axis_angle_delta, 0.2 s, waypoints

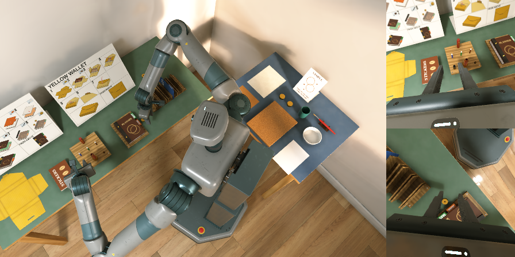R 483 -89 79, -1 0 -100, -37 93 0, 44. L 579 337 186, 58 -27 -77, -42 -91 0, 44. Base. Camera -71 398 1628, 19 -34 -92, -84 -54 3

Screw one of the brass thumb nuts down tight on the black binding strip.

right position: 1.6 0.2 1.4; rotation: 0.00 0.00 1.00 18.5
left position: 0.0 0.0 0.0
base: 0.0 0.0 0.0
